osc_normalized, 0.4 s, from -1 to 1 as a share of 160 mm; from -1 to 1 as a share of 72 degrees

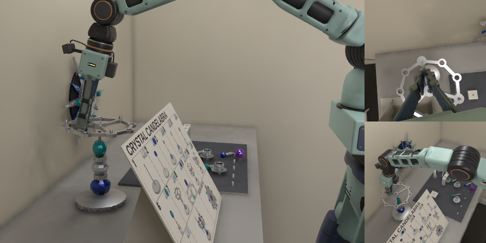R 745 119 1023, 24 4 -97, 16 -99 0, 8. Base. Camera 337 1082 1268, 15 -96 -23, -99 -16 2

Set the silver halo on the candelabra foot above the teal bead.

[0.007, 0.005, -0.112, -0.004, 0.026, 0.000, 1.00, 0.000, 0.000, 0.000]
